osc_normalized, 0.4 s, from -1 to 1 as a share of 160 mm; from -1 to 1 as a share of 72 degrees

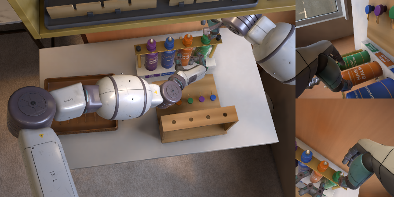R 831 -219 285, 1 -1 -100, 100 9 1, 45, tips 21 26 153, 30 91 155, 6 91 154. L 785 -157 164, 93 -6 -37, 7 100 0, 36, tips 21 -19 154, 21 -97 155, 9 -54 92. Base. Camera 263 77 1195, 33 -4 -94, -13 -99 0

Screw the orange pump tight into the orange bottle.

[0.003, 0.044, 0.066, 0.002, -0.002, 0.230, 0.25, 0.000, 0.000, 0.000, 0.000, 0.000, 0.000, 0.000, 0.000, 0.000, 0.000, 0.000, 0.000, 0.000, 0.000, 0.000, 0.39, 0.000, 0.000, 0.000, 0.000, 0.000, 0.000, 0.000, 0.000, 0.000, 0.000, 0.000, 0.000]
